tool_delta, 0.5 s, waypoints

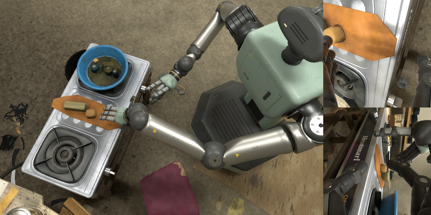R -16 1153 482, -66 20 -72, -14 -98 -15, 30, tips 0 -25 145, 23 102 130, 0 23 147, -23 102 129. L -171 1144 377, -44 88 16, 83 47 -29, 126, tips 0 76 145, 23 -74 147, 0 -74 147, -23 -74 147. Camera 1703, 2 93 36, 100 -2 0

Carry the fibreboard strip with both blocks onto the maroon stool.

R500479504500500500501t500500500i500501499m500501500 L500510520
